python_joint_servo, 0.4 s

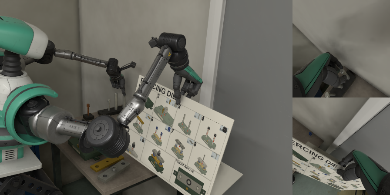R joints 111 75 -62 90 87 -106 12, 443 -439 403, -18 -1 -98, 98 2 -18, 0, tips 16 39 124, 24 50 126, 7 52 124, -10 43 56, -22 42 51. L joints 102 35 -110 71 59 -69 112, 688 271 109, 22 -13 -97, -50 -87 1, 12, tips 15 -27 124, 15 -65 125, 7 -43 74, -10 -40 66, -21 -39 59. Torso joints 257. Base. Camera -303 -1242 907, 55 73 -42, 81 -59 4
right.servo_j([1.934, 1.315, -1.087, 1.566, 1.517, -1.851, 0.210])
right.gripper.move(0.000)
right.move_thumb(0.016, 0.039, 0.124)
right.move_index(0.024, 0.050, 0.126)
right.move_middle(0.007, 0.052, 0.124)
right.move_ring(-0.010, 0.043, 0.056)
right.move_little(-0.022, 0.042, 0.051)
left.servo_j([1.776, 0.611, -1.920, 1.232, 1.036, -1.206, 1.947])
left.gripper.move(0.012)
left.move_thumb(0.015, -0.027, 0.124)
left.move_index(0.015, -0.065, 0.125)
left.move_middle(0.007, -0.043, 0.074)
left.move_ring(-0.010, -0.040, 0.066)
left.move_little(-0.021, -0.039, 0.059)
torso.move(0.257)
base.move(0.000, 0.000, 0.000)

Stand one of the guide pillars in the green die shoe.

right.servo_j([1.937, 1.311, -1.085, 1.564, 1.517, -1.855, 0.210])
right.move_thumb(0.027, 0.075, 0.104)
right.move_index(0.017, 0.028, 0.114)
right.move_middle(0.005, 0.037, 0.117)
right.move_ring(-0.011, 0.042, 0.056)
right.move_little(-0.021, 0.041, 0.051)
left.servo_j([1.768, 0.612, -1.921, 1.233, 1.028, -1.200, 1.955])
left.gripper.move(0.003)
left.move_thumb(0.015, -0.033, 0.124)
left.move_index(0.016, -0.057, 0.126)
